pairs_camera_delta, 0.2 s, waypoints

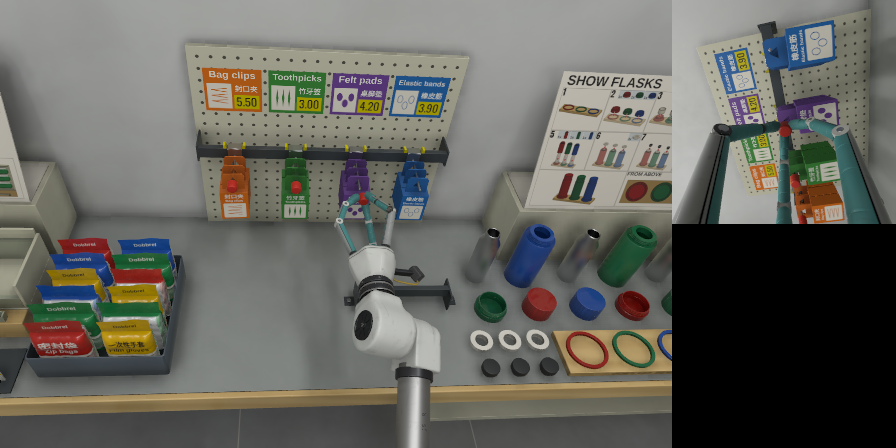R 53 -47 996, -7 -74 67, -71 51 49, 12, tips 0 -12 197, 13 7 199, -10 6 199. Base. Camera 925, 9 -69 -72

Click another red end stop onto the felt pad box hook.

position x=-1 y=-2 z=+2 rotation rx=+0.1 ry=+0.0 rz=+0.0 grip=-12 thumb thumb_x=+0 thumb_y=+12 thumb_z=-4 index index_x=-23 index_y=-12 index_z=-10 middle middle_x=+22 middle_y=-10 middle_z=-10 | base forward=+0 left=+0 turn_left=+0.0
